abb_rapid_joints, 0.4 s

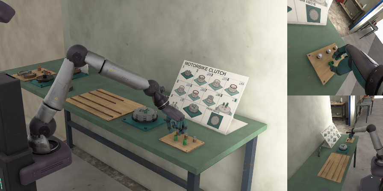R joints 24 30 -18 87 -10 30 30, 517 -383 46, 0 0 -100, 49 -87 0, 26, tips 15 26 124, 23 67 126, 7 67 125, -10 40 66, -22 39 59. Torso joints 540. Base. Camera -635 -1314 787, 66 66 -36, 70 -71 0
MoveAbsJ [24.4,29.8,-17.6,86.7,-10.0,30.5,30.4], vmax, fine, tool0;
g_MoveTo 25.7;
Set_thumb [15.0,26.4,124.1];
Set_index [23.3,67.1,125.6];
Set_middle [6.7,67.1,125.0];
Set_ring [-9.9,40.3,66.0];
Set_little [-21.6,39.3,59.3];
Set_torso [539.5];
Set_base [0.0,0.0,0.0];

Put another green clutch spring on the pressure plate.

MoveAbsJ [24.8,31.3,-17.7,87.9,-9.8,27.9,30.7], vmax, fine, tool0;
g_MoveTo 26.0;
Set_thumb [15.1,26.1,124.2];
Set_index [23.2,67.2,125.6];
Set_middle [6.7,67.1,124.9];
Set_ring [-9.9,40.3,65.9];
Set_little [-21.5,39.3,59.3];
Set_base [-0.1,0.0,0.0];
